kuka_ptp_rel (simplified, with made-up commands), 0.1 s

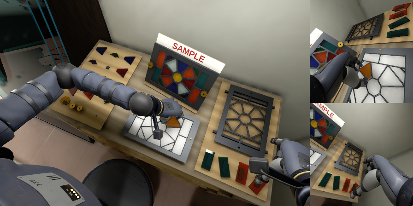R joints 11 107 0 118 92 -60 32, 460 -403 249, 0 0 -100, 100 0 0, 72, tips 15 -12 123, 15 106 124, 6 44 74, -10 40 66, -21 39 60. L joints 69 12 -81 100 43 -72 51, 488 -115 53, -2 -2 -100, -79 61 0, 25, tips 15 -19 124, 15 -74 125, 6 -43 74, -10 -40 66, -21 -39 59. Torso joints 667. Base. Camera 270 -194 708, 34 25 -91, 54 -84 -3

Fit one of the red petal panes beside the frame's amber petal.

R: PTP_REL {A1 0.10, A2 -0.04, A3 -0.09, A4 -0.01, A5 -0.01, A6 -0.02, A7 -0.04}
R: GRIP(71.7)
L: PTP_REL {A1 -0.07, A2 4.49, A3 0.60, A4 2.85, A5 2.48, A6 1.95, A7 -4.42}
L: GRIP(24.9)
